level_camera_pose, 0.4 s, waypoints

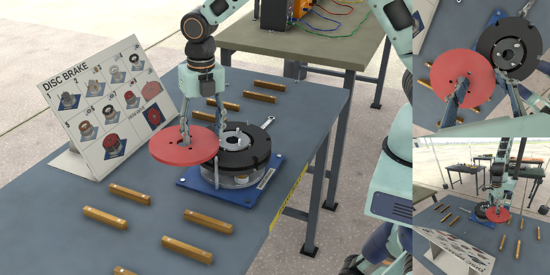R -23 594 954, -1 100 0, 94 0 35, 72. Base. Camera 758, -1 53 84, 100 3 0
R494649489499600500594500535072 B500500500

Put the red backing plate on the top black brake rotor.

R515649502499600500594501535063
